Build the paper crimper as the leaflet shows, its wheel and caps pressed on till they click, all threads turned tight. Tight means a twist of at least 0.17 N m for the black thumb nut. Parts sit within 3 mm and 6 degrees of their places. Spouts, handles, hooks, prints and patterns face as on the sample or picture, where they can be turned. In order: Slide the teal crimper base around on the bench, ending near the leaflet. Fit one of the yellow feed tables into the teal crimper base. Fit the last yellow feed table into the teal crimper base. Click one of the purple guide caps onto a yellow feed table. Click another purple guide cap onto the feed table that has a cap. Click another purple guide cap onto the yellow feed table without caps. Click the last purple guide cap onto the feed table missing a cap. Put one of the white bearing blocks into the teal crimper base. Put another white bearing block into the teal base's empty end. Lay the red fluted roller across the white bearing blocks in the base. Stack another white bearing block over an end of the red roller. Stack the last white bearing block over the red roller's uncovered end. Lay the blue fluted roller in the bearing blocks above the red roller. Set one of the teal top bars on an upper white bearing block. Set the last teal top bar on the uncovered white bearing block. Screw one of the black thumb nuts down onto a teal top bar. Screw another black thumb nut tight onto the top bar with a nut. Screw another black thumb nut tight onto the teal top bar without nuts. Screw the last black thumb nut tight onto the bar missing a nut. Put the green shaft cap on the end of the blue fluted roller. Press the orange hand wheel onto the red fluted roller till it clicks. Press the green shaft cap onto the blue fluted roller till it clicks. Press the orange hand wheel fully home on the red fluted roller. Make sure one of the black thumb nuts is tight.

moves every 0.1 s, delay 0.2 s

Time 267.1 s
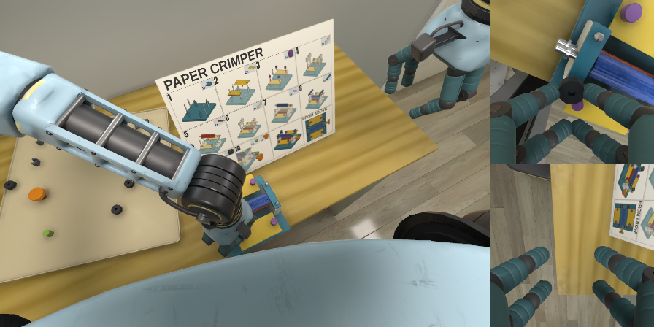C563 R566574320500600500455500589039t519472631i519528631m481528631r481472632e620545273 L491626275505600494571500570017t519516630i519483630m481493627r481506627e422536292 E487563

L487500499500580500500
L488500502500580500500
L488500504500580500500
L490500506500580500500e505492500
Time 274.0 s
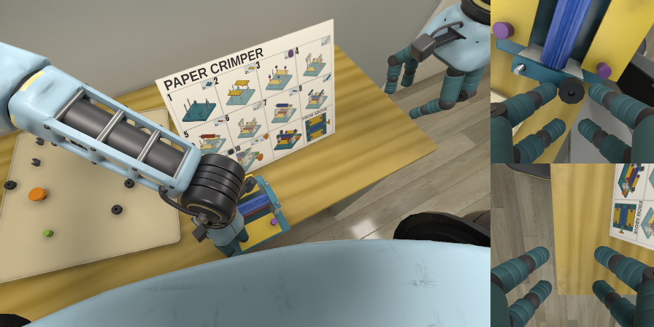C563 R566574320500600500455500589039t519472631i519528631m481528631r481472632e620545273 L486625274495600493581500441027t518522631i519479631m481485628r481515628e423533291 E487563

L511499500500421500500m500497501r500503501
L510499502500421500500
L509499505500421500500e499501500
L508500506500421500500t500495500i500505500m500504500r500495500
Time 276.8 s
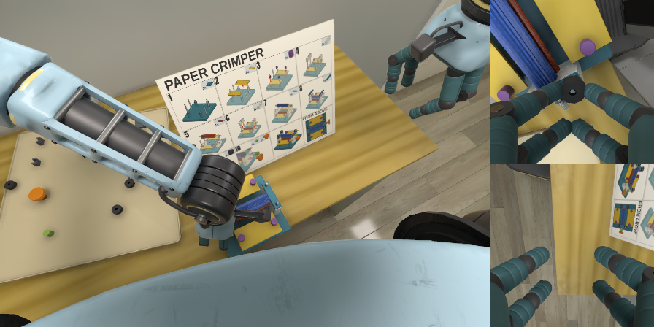C563 R566574320500600500455500589039t519472631i519528631m481528631r481472632e620545273 L484626279492600501485500401017t518517631i519484631m481493628r481506628e425531291 E487563

L500499499
hold
Lt500490497i500515494m500504498r500496498
Lt500492498i500512496r500497499
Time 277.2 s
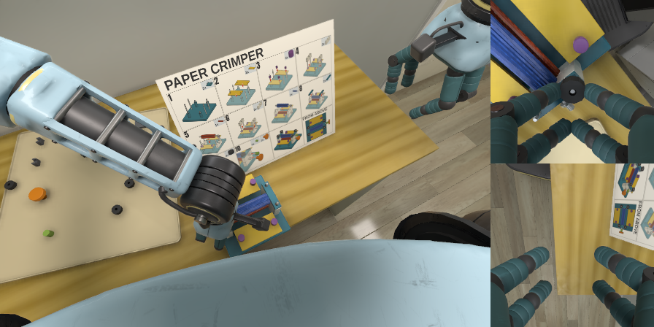C563 R566574320500600500455500589039t519472631i519528631m481528631r481472632e620545273 L484626279492600502473500404017t519517631i519483631m481493628r481506627e425530291 E487563

Lt500497500i500504499m500501500r500499500
Lt500501500i500499500m500499500r500501500
Lt500503500i500497500m500496501r500503500
Lt500505499i500495499m500495500r500505500
Lt500506500i500495500m500490502r500511502
Lt500503500i500497500m500490502r500512503
Lm500491502
L499500498500496500500t500499500r500506502
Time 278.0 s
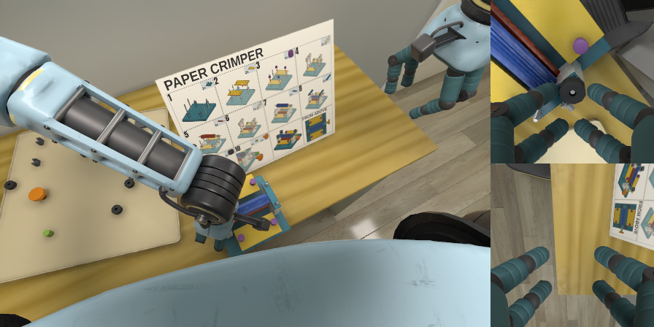C563 R566574320500600500455500589039t519472631i519528631m481528631r481472632e620545273 L484626279492600502472500404027t519522631i519479631m481488628r481511628e425530291 E487563

L498499496500478500500m500496501r500504501
L499498492500457500500
L500498490500439500500e498503500
L501499489500431500500
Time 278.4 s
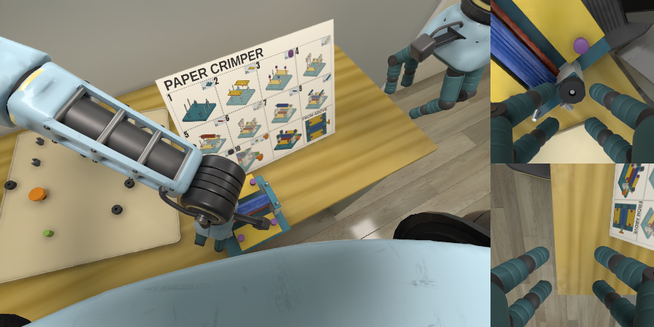C563 R566574320500600500455500589039t519472631i519528631m481528631r481472632e620545273 L484626279492600502477500403029t519523631i519478631m481479630r481521631e425531291 E487563

L503500489500427500500
L505500489501426500500
L507500490501426500500
L508499492500426500500
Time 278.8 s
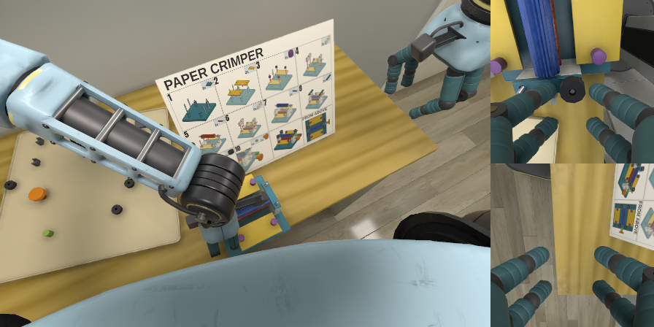C563 R566574320500600500455500589039t519472631i519528631m481528631r481472632e620545273 L484625276493600496543500410028t519522631i519478631m481478631r481522631e424532291 E487563

L509499494500426500500e499503500
L510500496500425500500
L510500499500425500500
L510500501500425500500
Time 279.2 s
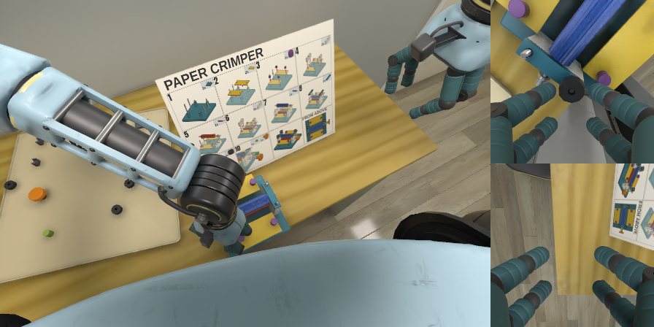C563 R566574320500600500455500589039t519472631i519528631m481528631r481472632e620545273 L487625274497600492594500467028t519522631i519478631m481478631r481522631e423533291 E487563

L510500503500425500500
L508500505500426500500
L507500506500426500500e500501500
L506499508500426500500
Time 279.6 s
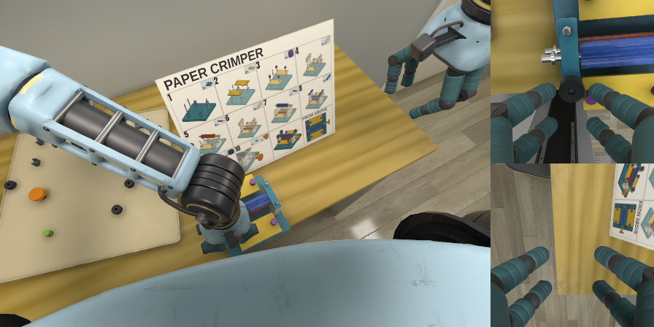C563 R566574320500600500455500589039t519472631i519528631m481528631r481472632e620545273 L490625274504600492589500545028t519522631i519478631m481478631r481522631e422534291 E487563

L504499509501425500500
L502499510501425500500
L499500509501425500500
L498501509500429499500
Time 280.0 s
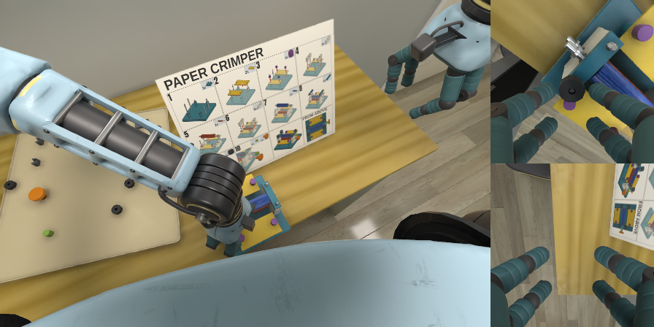C563 R566574320500600500455500589039t519472631i519528631m481528631r481472632e620545273 L493625277508600497531500595028t519522631i519478631m481478631r481522631e422535292 E487563

L497501506500448499500
L498501503500469500500
hold
hold
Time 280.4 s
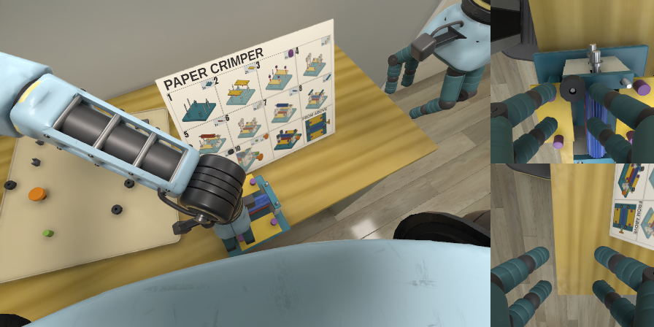C563 R566574320500600500455500589039t519472631i519528631m481528631r481472632e620545273 L492626280508600503458500591028t519522631i519478631m481478631r481522631e421537292 E487563

hold
hold
L498500499500498499500t500494500i500506500m500505500r500494500
L497500499500495499500t500488500i500512500m500511500r500489500
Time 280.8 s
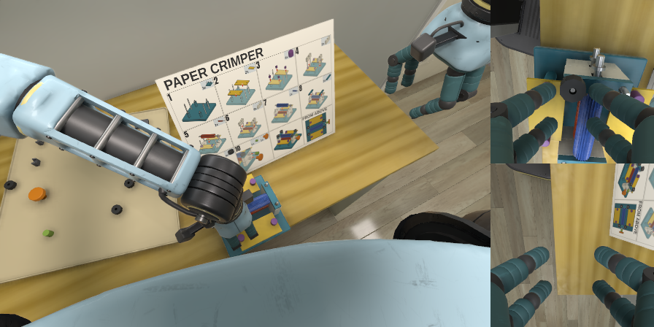C563 R566574320500600500455500589039t519472631i519528631m481528631r481472632e620545273 L492626280507600504448500585028t519522631i519478631m481478631r481522631e421538292 E487563

L497500500500494500500t500493500i500506500m500506500r500494500
L498500499500494500500t500491496i500515494m500514495r500486494
L499500499500497500500t500479488i500533480m500529482r500470482
L500500498501505500500t500469479i500546463m500540467r500460466
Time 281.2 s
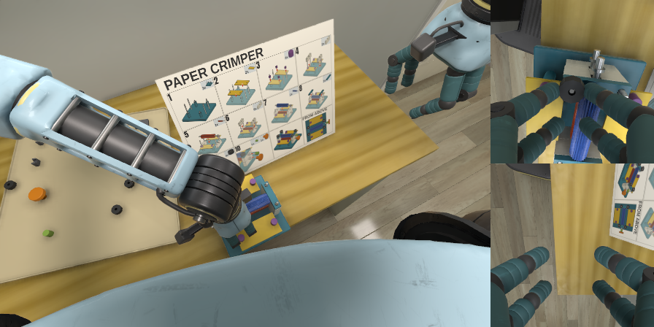C563 R566574320500600500455500589039t519472631i519528631m481528631r481472632e620545273 L492626280507600504444500583019t518517632i519482632m481485631r481514631e420538291 E487563

L501499495501527500500m500532472r500468472e504493500
L502499491500550500500t500468480i500546463m500533473r500467472e505491500
L501499488500568500500e504491500
L500499487500577500500e503492500
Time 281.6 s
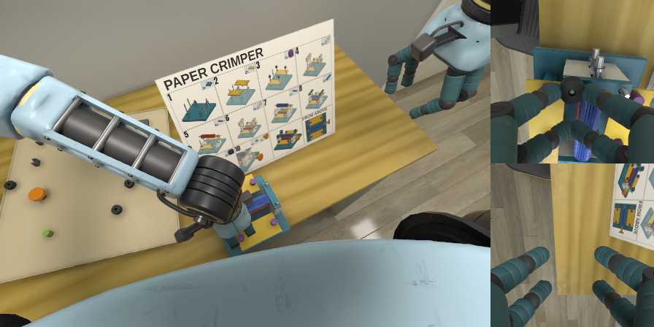C563 R566574320500600500455500589039t519472631i519528631m481528631r481472632e620545273 L492626280508600504454500589015t518515629i519484631m481495626r481504626e421538291 E487563

L497499486500581500500
L494499487500583500500
L492498488500583500500
L490498490500583500500
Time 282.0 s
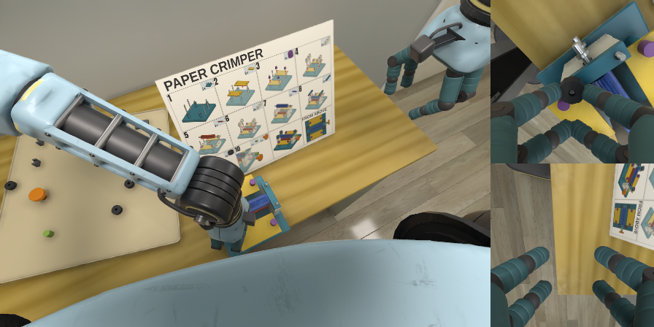C563 R566575320500600500455500589039t519472631i519528631m481528631r481472632e620545273 L492627276508600497532500595015t518515629i519484631m481495626r481504626e422536291 E487563

L488499492500583500500
L487499495500583500500
L486498497500583500500e503493499
L486498500500583500500e503492499
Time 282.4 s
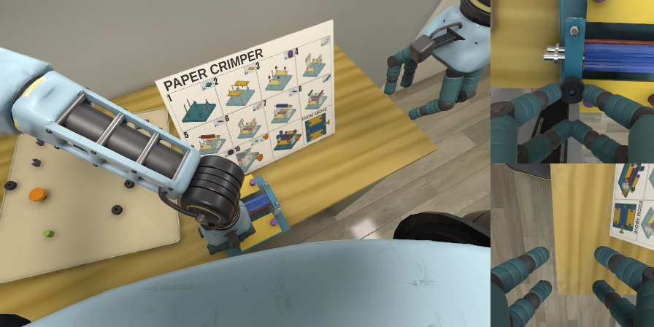C563 R566575320500600500455500589039t519472631i519528631m481528631r481472632e620545273 L489627273503600492593500535015t518515629i519484631m481495626r481504626e422535291 E487563

L487498503500583500500e503492499
L488498505500579500500e502494499
L491498505500559500500e503495499
hold
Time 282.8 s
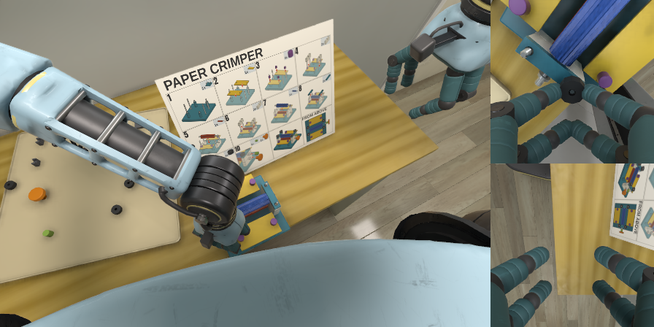C563 R566574320500600500455500589039t519472631i519528631m481528631r481472632e620545273 L486626274495600493587500450015t518515629i519484631m481495626r481504626e423533291 E487563

L497499501
hold
hold
hold
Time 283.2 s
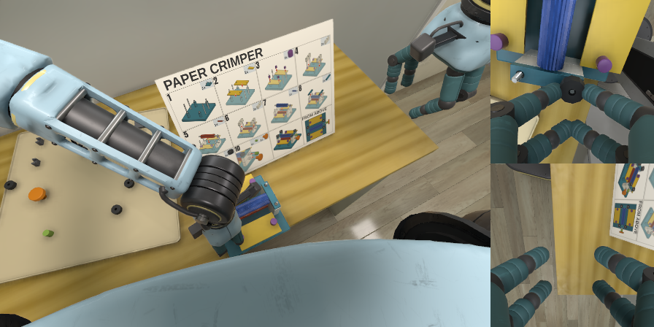C563 R566574320500600500455500589039t519472631i519528631m481528631r481472632e620545273 L484626275493600495560500420015t519515629i519484631m481495626r481504626e424532291 E487563

L498498501500515499500
L497498503500527499500
L497498503500527499500
Lt500469482i500546462
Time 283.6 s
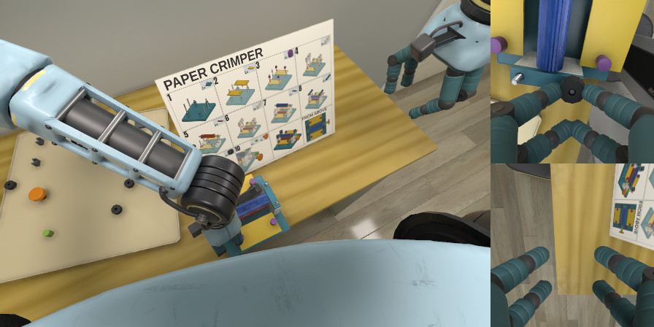C563 R566574320500600500455500589039t519472631i519528631m481528631r481472632e620545273 L484626275492600495555500416015t519515629i519484631m481495626r481504626e424532291 E487563

L498498500500508500500
hold
hold
hold
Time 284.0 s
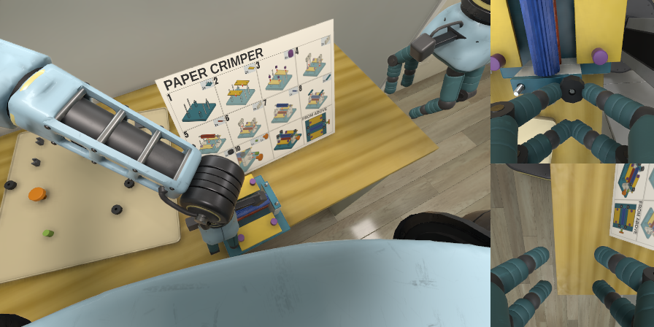C563 R566574320500600500455500589039t519472631i519528631m481528631r481472632e620545273 L484626276492600497537500407015t519515630i519484631m481495626r481504626e424531291 E487563

L498499501500514499500
L498499503500525499500
L498499503500525499500
hold
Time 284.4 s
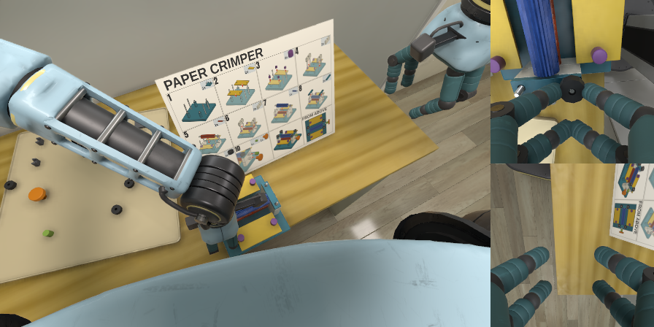C563 R566574320500600500455500589039t519472631i519528631m481528631r481472632e620545273 L483626276492600497531500405015t519515630i519484631m481495626r481504626e424531291 E487563

hold
hold
hold
hold
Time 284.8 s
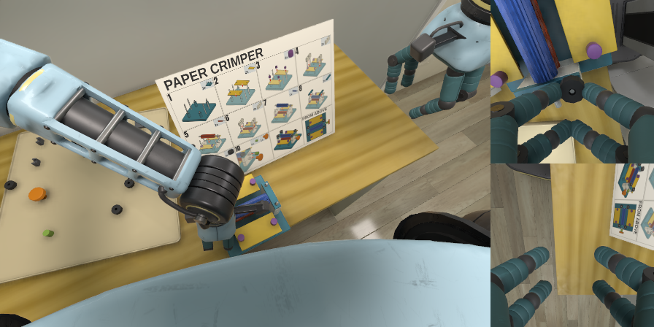C563 R566574320500600500455500589039t519472631i519528631m481528631r481472632e620545273 L483626277492600499514500401015t520515630i519484631m481495626r481504626e424531291 E487563

L499498501500512500500
L499498502500522500500
L499498503500523500500
hold
hold
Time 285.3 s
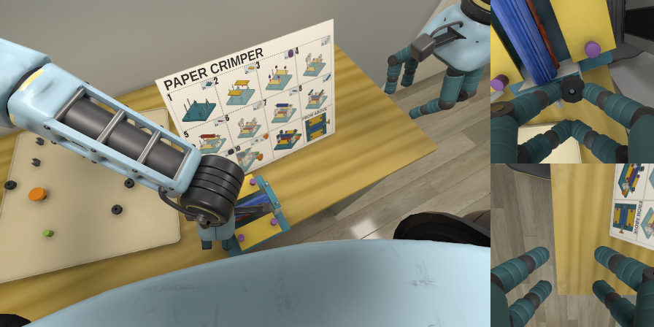C563 R566574320500600500455500589039t519472631i519528631m481528631r481472632e620545273 L483626277491600499509500400015t520515630i519484631m481495626r481504626e424531291 E487563

hold
hold
hold
L500499501500512499500
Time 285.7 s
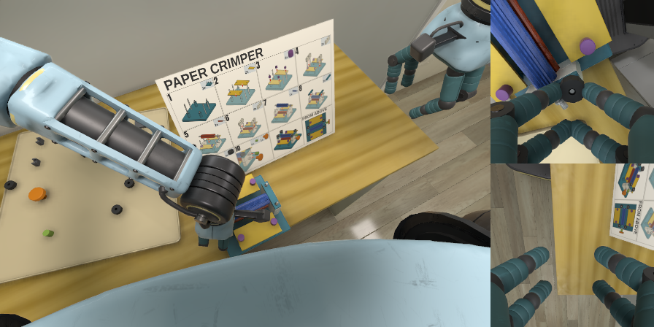C563 R566574320500600500455500589039t519472631i519528631m481528631r481472632e620545273 L483626278491600500492500400015t520515630i519484631m481495626r481504626e425531291 E487563

L500499502500522499500i501546461
L500499502500522499500
hold
hold
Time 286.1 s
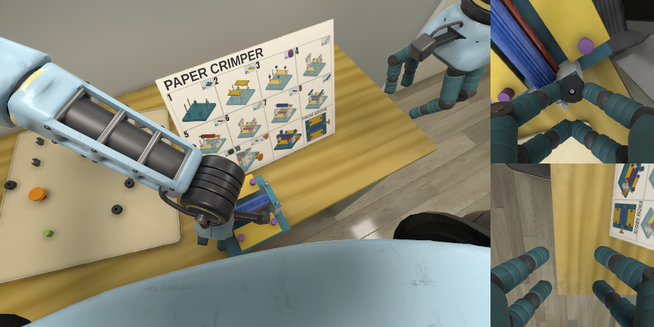C563 R566574320500600500455500589039t519472631i519528631m481528631r481472632e620545273 L483626279491600501484500401015t520515630i519484631m481495626r481504626e425531291 E487563

hold
hold
L499498499500501500500t498469482i501546461
Lt499475488i501539474m500527481r500474481
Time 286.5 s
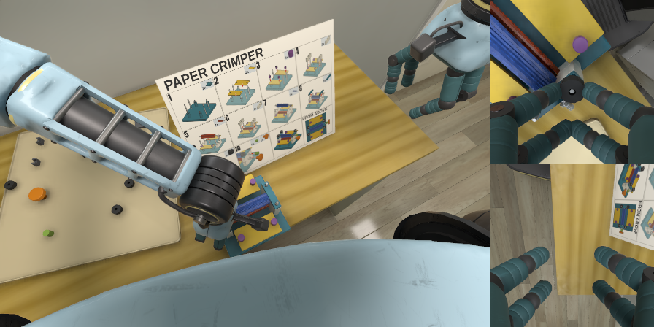C563 R566574320500600500455500589039t519472631i519528631m481528631r481472632e620545273 L483626279492600502472500404015t520515630i519484631m481495626r481504626e425530291 E487563

Lt500491497i501515494m500510495r500490495
Lt500501500i500499500m500499500r500501500
Lt500503500i500497500m500497500r500503500
Lt500504500i500495500m500496500r500504500
Lt499506500i500495499m500490502r500511502
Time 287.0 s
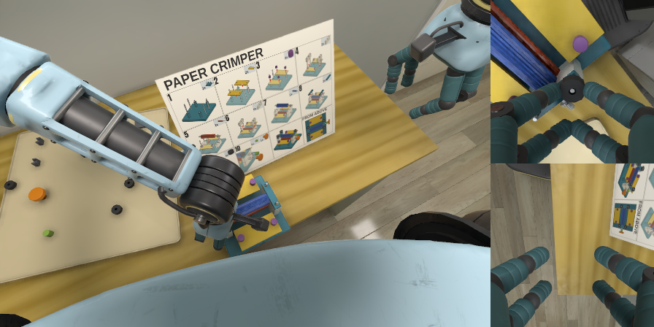C563 R566574320500600500455500589039t519472631i519528631m481528631r481472632e620545273 L483626279492600502472500404017t520517630i519483631m481494627r481505627e425530291 E487563

Li500496500m500488503r500512503
Lt499502500m500489503r500512503
L499498499t499500501m500492503r500508503
L498486499500498500500e496489496
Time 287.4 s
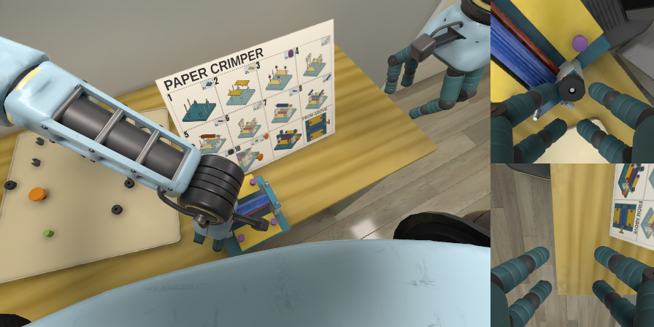C563 R566574320500600500455500589039t519472631i519528631m481528631r481472632e620545273 L483626279492600502471500404029t519523630i519478631m481485628r481514628e425530291 E487563

L494472501500493500500t500501500i500498500m500496501r500504501
L478466508500480499500
L460469515500467498500
L443482521500457498500t500501500
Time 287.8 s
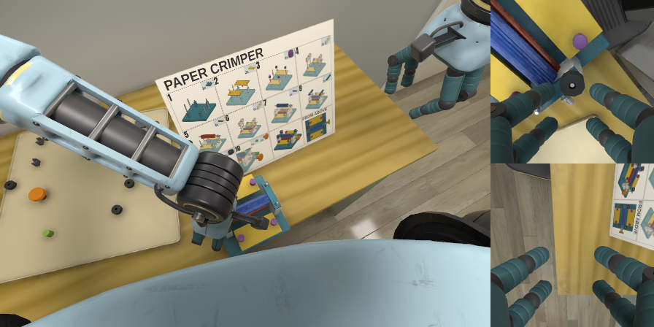C563 R566574320500600500455500589039t519472631i519528631m481528631r481472632e620545273 L483623279492600502473500404030t519523631i519477631m481478631r481522631e423528290 E487563

L434495525500452498500m500499500r500501500
L430505526500450498500
L429510526501450498500
L428511524501450498500e442521450
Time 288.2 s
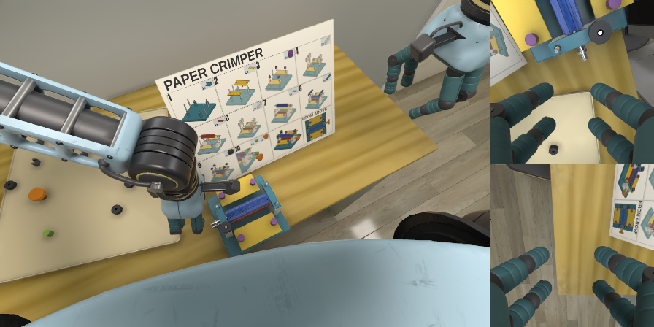C563 R566574320500600500455500589039t519472631i519528631m481528631r481472632e620545273 L469615285494600499512500401033t519524631i519475631m481476631r481524631e405524281 E487563

L427512522502450499500e443534445
L424513519502449499500e448543440
L422514515502449500500e456544437
L421514512502449500500e467538439
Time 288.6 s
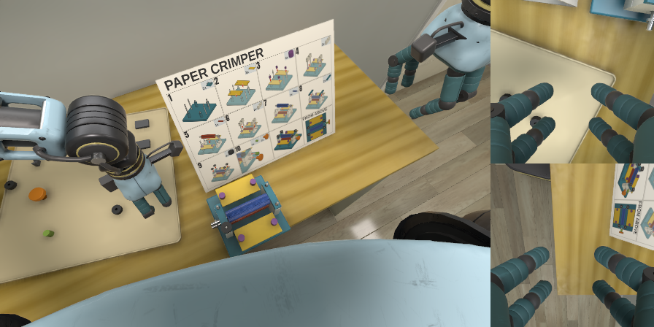C563 R566574320500600500455500589039t519472631i519528631m481528631r481472632e620545273 L448618293498600498560499420033t519524631i519475631m481475631r481524631e386529266 E487563

L421513509502449501500
L421513508502449501500
L421513508502449501500
L422513507502450501500
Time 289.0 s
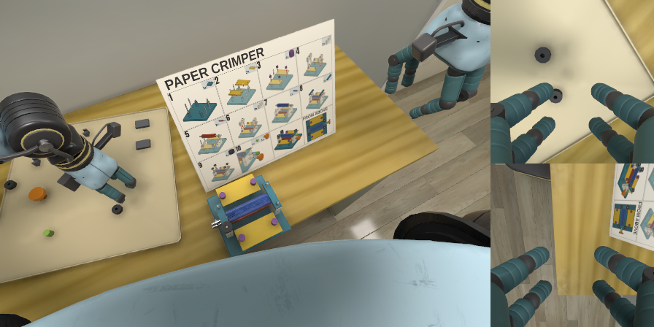C563 R566574320500600500455500589039t519472631i519528631m481528631r481472632e621545273 L425622298501600499593499463033t519524631i519475631m481475631r481524631e375542247 E487563

L422513508502450502500
L422513508502450502500
L422513508502449503500
L423512508502449503500
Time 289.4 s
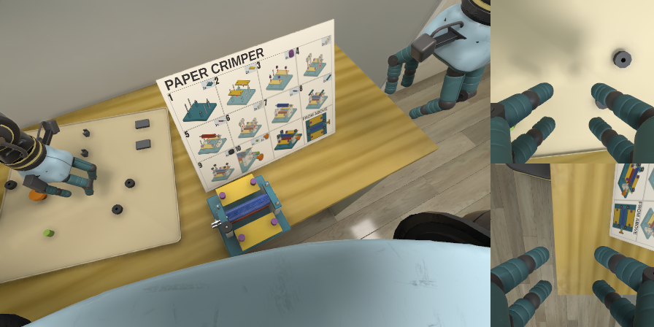C563 R566574320500600500455500589039t519472631i519528631m481528631r481472632e621545273 L401626301501600501599499516033t519524631i519475631m481475631r481524631e372546234 E487563

L423512508502449503500
L423512508502449503500
L423512508502449504500
L423512509502450504500
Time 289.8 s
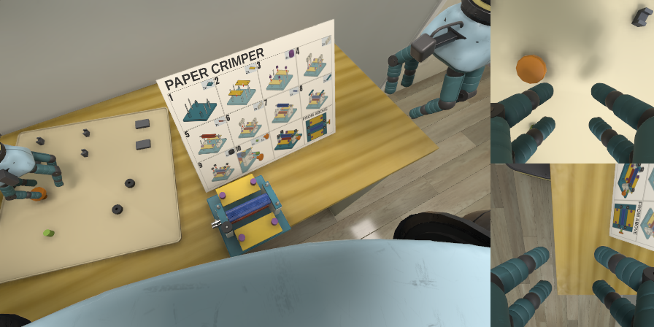C563 R566574320500600500455500589039t519472631i519528631m481528631r481472632e621545273 L377630304499600502577499564033t519524631i519475631m481475631r481524631e371548231 E487563

L425512509501451504500
L432510508501455504500
L443508507501461504500
L461505505501473503500
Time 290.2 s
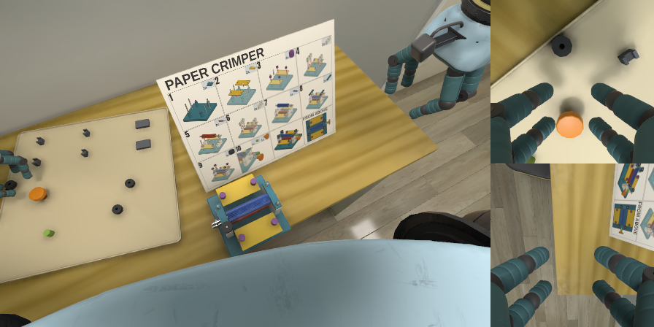C563 R566574320500600500455500589039t519472631i519528631m481528631r481472632e621545273 L354634307495600502533500594033t519524631i519475631m481475631r481524631e372549237 E487563

L477503503
L489501501500493502500
hold
hold
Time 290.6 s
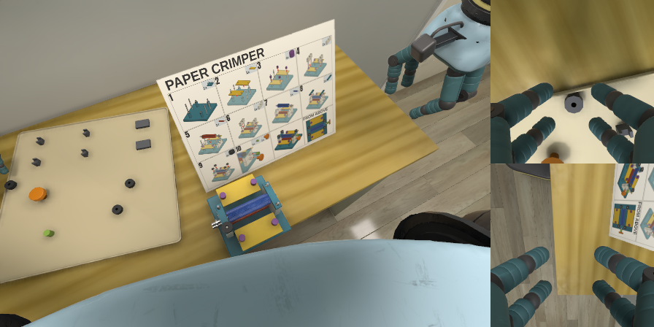C563 R567574320500600500455500589039t519472631i519528631m481528631r481472632e621545273 L339636308493600500500500600033t519524631i519475631m481475631r481524631e374551244 E487563

hold
hold
hold
hold
L502499500
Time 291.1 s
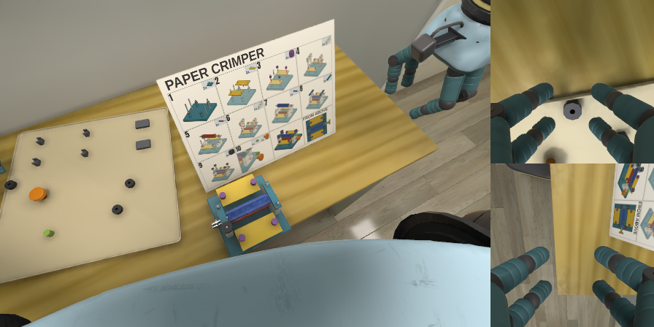C563 R566574320500600500455500589039t519472631i519528631m481528631r481472632e621545273 L338636308491600499497500600033t519524631i519475631m481475631r481524631e374551245 E487563

hold
hold
L502499499
hold
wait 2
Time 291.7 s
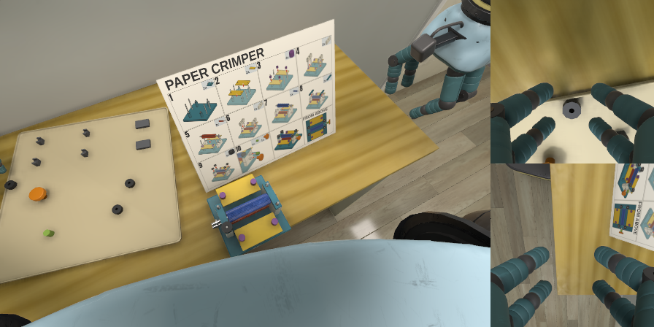C563 R566574320500600500455500589039t519472631i519528631m481528631r481472632e621545273 L338636309491600500497500600033t519524631i519475631m481475631r481524631e374551245 E487563

L500506499
L500512499
L501520499
L501524499
L501520499
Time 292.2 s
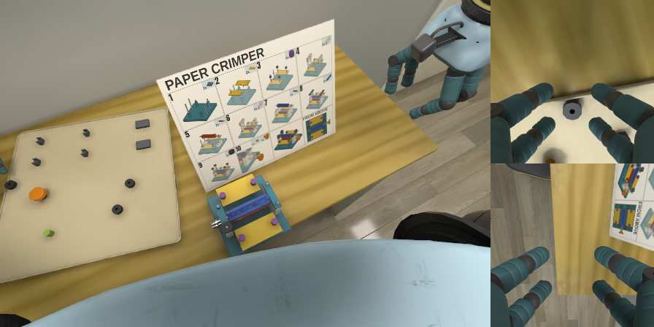C563 R566574320500600500455500589039t519472631i519528631m481528631r481472632e621545273 L338638309491600499497500600033t519524631i519475631m481475631r481524631e374552246 E487563

L501514499t500496500i500505500m500505500r500495500
L501507499
L501504499t500496500m500505500
Lt500496500i500505500m500505500r500496500
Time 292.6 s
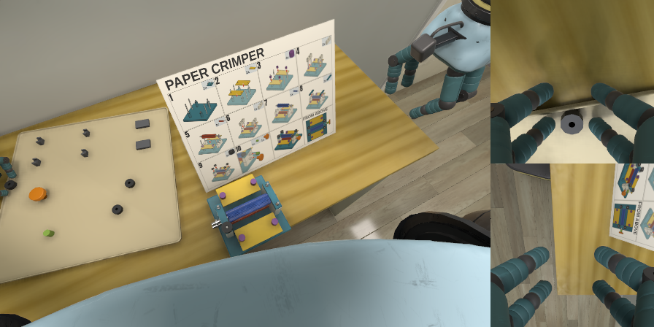C563 R566574320500600500455500589039t519472631i519528631m481528631r481472632e621545273 L338644308491600499497500600031t519524631i519476631m481476631r481524631e375555248 E487563

Lt500496500i500505500m500505500r500496500
Lt500496500r500495500
Li500504499m500506499r500496499
Lt500496498i500508497m500511496r500492497
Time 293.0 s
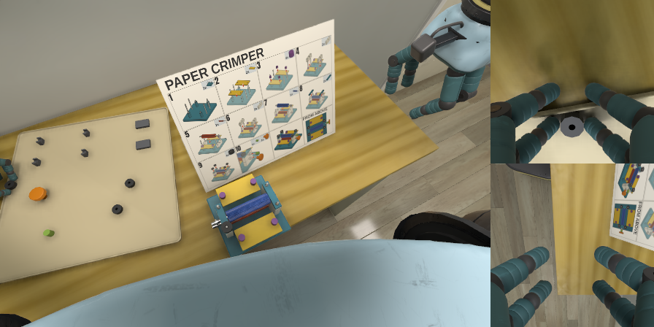C563 R566574320500600500455500589039t519472631i519528631m481528631r481472632e621545273 L338645308491600499497500600020t519518631i519482631m481480631r481519631e375555249 E487563

Lt500494497i500511495m500515494r500488495
hold
Lt500497499i500505498
L500498499m500513496
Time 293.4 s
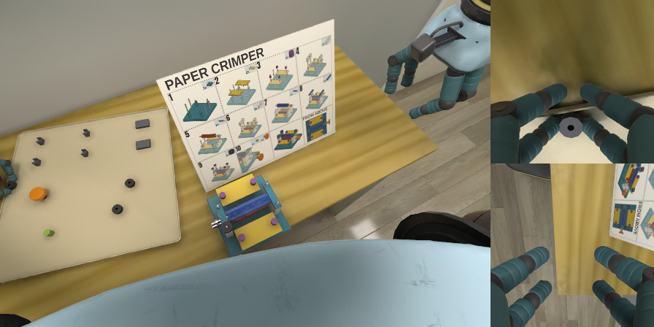C563 R566574321500600500455500589039t519472631i519528631m481528631r481472632e621545273 L338645309492600499498501600010t519514630i519488629m481481631r481517630e375555249 E487563

L503487499
L509475498501498500500e494484488
L526468495501495500500
L545468491500491500500
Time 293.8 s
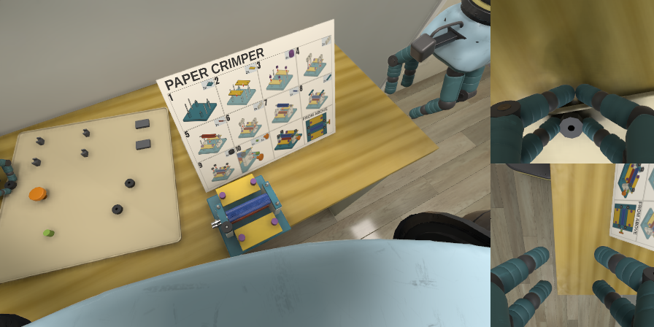C563 R566574320500600500455500589039t519472631i519528631m481528631r481472632e621545273 L339645308491600499497500600000t519510628i519494627m481482631r481516630e375555248 E487563

L561474489500489500500
L570479488500487500500
L573484488500487499500
L575486488500486499500
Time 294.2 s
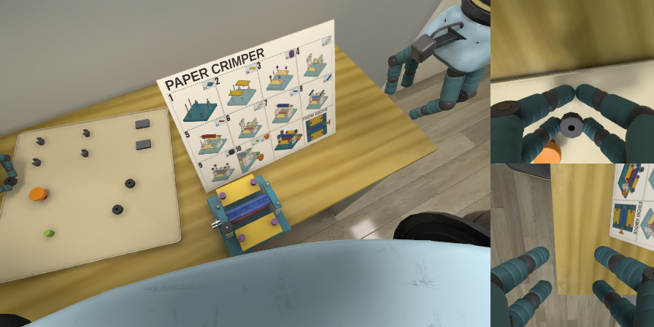C563 R567574320500600500455500589039t519472631i519528631m481528631r481472632e621545273 L349636307491600499490500600000t519510628i519494627m481483631r481516630e373549240 E487563

L575487488499487499500
L575487487499487499500
L575487487499487499500
L575487487500486499500e502495509
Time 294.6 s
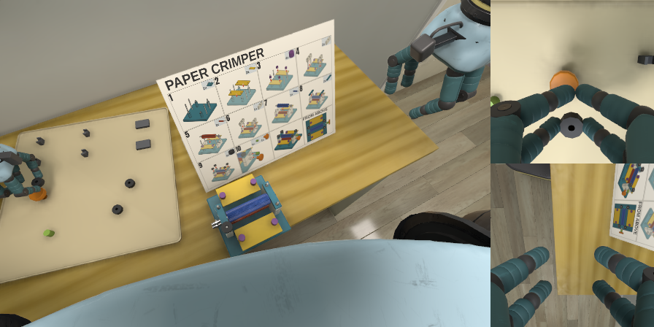C563 R566574320500600500455500589039t519472631i519528631m481528631r481472632e621545273 L369632304491600499478499598000t519510628i519494627m481483631r481517630e372548233 E487563

L575487487500486499500e503492516
L575487487500486499500
L575488487499487499500
L575488487499487499500
